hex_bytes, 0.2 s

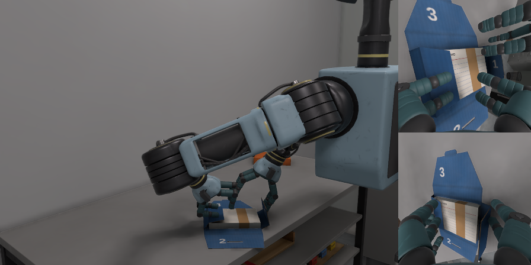R 157 440 1141, -47 88 5, 88 47 1, 92, tips 19 -54 131, 19 54 131, -19 54 131, -19 -54 131. L 75 452 1078, 59 76 28, 81 -56 -20, 36, tips 19 26 110, 19 -26 111, -19 -26 110, -19 26 111. Base. Camera 496, 0 20 98, 100 1 0

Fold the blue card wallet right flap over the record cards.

8188307FA8017EB7DA2D08008008008008008008008177FF8008008007ED7E4836800800800AC2800800800800800800800800800800800800800800800
